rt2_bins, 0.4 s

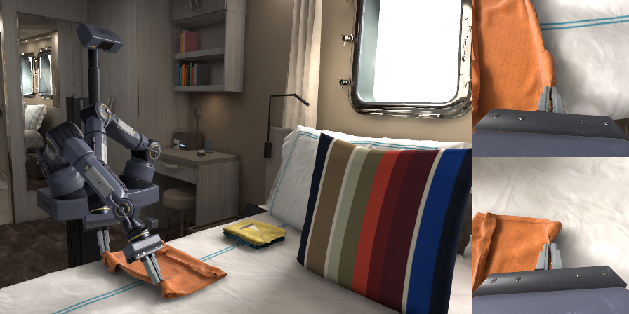R 720 -144 33, 57 12 -82, 23 -97 2, 4. L 451 -181 44, 48 -10 -87, -18 -98 2, 4. Base. Camera 1556 -658 548, -71 69 -15, 70 72 3

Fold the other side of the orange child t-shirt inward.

0 127 142 140 114 124 125 254 127 152 147 115 131 131 254 128 128 128
